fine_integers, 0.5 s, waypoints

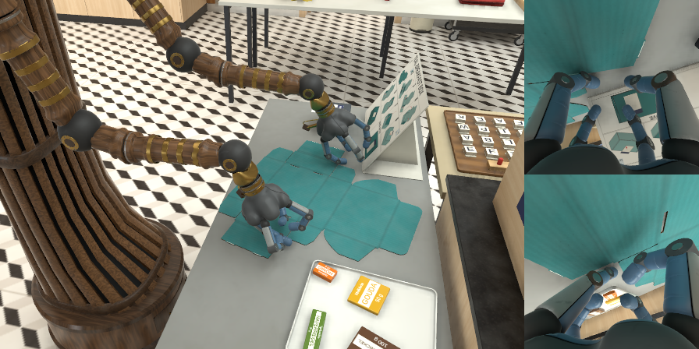R 756 -208 13, 49 -4 -87, 87 11 48, 12, tips 0 3 177, 34 0 132, 0 34 132, -34 0 132. L 907 221 38, 56 9 -83, -42 89 -19, 70, tips 0 45 179, 42 0 178, 0 -45 179, -45 0 179. Base. Camera 869 -1003 841, -18 78 -60, 98 22 0
75630,-20804,1329,18161,20075,4305,1152,0,305,17678,3421,40,13198,-4,3417,13206,-3402,-7,13191,90652,22145,3753,-6329,24630,-760,7013,0,4487,17918,4210,0,17835,-1,-4486,17885,-4482,1,17879,0,0,0

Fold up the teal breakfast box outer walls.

73081,-19773,1139,17736,20619,4465,1949,0,-454,18082,3409,25,13272,4,3464,13271,-3398,-8,13198,85554,21689,3113,-7222,25500,-471,6999,0,4469,17913,5998,187,18219,-1,-4547,17918,-4544,1,17917,5,-7,-1
